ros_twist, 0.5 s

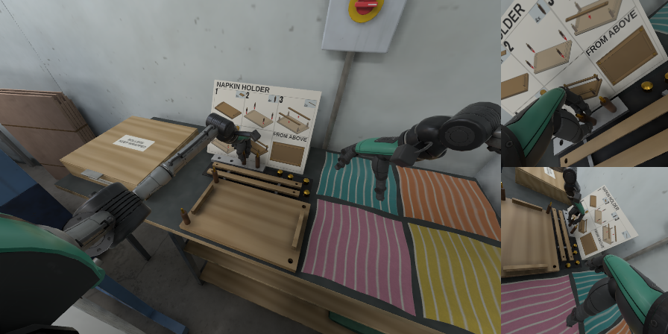R 521 -73 191, 1 -1 -100, 64 77 0, 96, tips 15 -12 123, 21 106 124, 4 106 125, -13 107 122, -28 104 102. L 652 292 59, 1 0 -100, -100 0 -1, 10, tips 15 -34 124, 24 -58 125, 6 -59 125, -10 -41 60, -21 -41 54. Base. Head 22 38. Camera 116 32 546, 68 30 -67, 37 -93 -3

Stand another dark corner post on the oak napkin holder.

right_twist: {linear: {x: 0.000, y: 0.000, z: 0.000}, angular: {x: 0.00, y: 0.00, z: 0.00}}
right_gripper: {position: 0.096}
right_thumb: {thumb_x: 0.000, thumb_y: 0.000, thumb_z: 0.000}
right_index: {index_x: 0.000, index_y: 0.000, index_z: 0.000}
right_middle: {middle_x: 0.000, middle_y: 0.000, middle_z: 0.000}
right_ring: {ring_x: 0.000, ring_y: 0.000, ring_z: 0.000}
right_little: {little_x: 0.000, little_y: 0.000, little_z: 0.000}
left_twist: {linear: {x: 0.001, y: 0.000, z: 0.021}, angular: {x: 0.00, y: 0.00, z: 0.00}}
left_gripper: {position: 0.000}
left_thumb: {thumb_x: 0.000, thumb_y: 0.000, thumb_z: 0.000}
left_index: {index_x: 0.000, index_y: 0.000, index_z: 0.000}
left_middle: {middle_x: 0.000, middle_y: 0.000, middle_z: 0.000}
left_ring: {ring_x: 0.000, ring_y: -0.003, ring_z: -0.006}
left_little: {little_x: -0.001, little_y: -0.003, little_z: -0.006}
cmd_vel: {linear: {x: 0.000, y: 0.000}, angular: {z: 0.000}}
head: {pan: 0.00, tilt: 0.00}
